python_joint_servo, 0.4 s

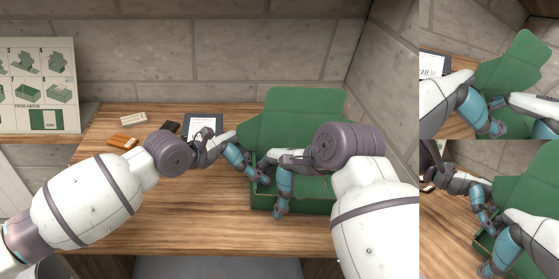R joints 32 29 -20 95 48 -76 2, 665 -198 854, -21 16 -97, 90 41 -13, 89, tips 21 5 153, 31 115 154, 3 112 154. L joints 38 12 -41 85 38 -38 60, 728 -165 882, 1 -84 -54, -100 -6 8, 59, tips 34 -4 154, 21 -113 154, 8 -54 94. Torso joints 555. Base. Camera 236 -166 1379, 73 20 -65, 25 -97 -1
right.servo_j([0.559, 0.509, -0.351, 1.658, 0.836, -1.328, 0.028])
right.gripper.move(0.089)
right.move_thumb(0.021, 0.005, 0.153)
right.move_index(0.031, 0.115, 0.154)
right.move_middle(0.003, 0.112, 0.154)
left.servo_j([0.655, 0.211, -0.715, 1.476, 0.661, -0.658, 1.046])
left.gripper.move(0.059)
left.move_thumb(0.034, -0.004, 0.154)
left.move_index(0.021, -0.113, 0.154)
left.move_middle(0.008, -0.054, 0.094)
torso.move(0.555)
base.move(0.000, 0.000, 0.000)

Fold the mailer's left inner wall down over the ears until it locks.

right.servo_j([0.588, 0.499, -0.369, 1.613, 0.866, -1.363, 0.008])
right.gripper.move(0.094)
right.move_thumb(0.021, 0.004, 0.153)
right.move_index(0.036, 0.112, 0.155)
right.move_middle(0.003, 0.126, 0.156)
left.servo_j([0.649, 0.208, -0.726, 1.462, 0.640, -0.594, 1.008])
left.gripper.move(0.060)
left.move_thumb(0.019, -0.001, 0.153)
left.move_index(0.022, -0.110, 0.155)
left.move_middle(0.008, -0.055, 0.094)
torso.move(0.551)
base.move(0.000, 0.000, -0.001)
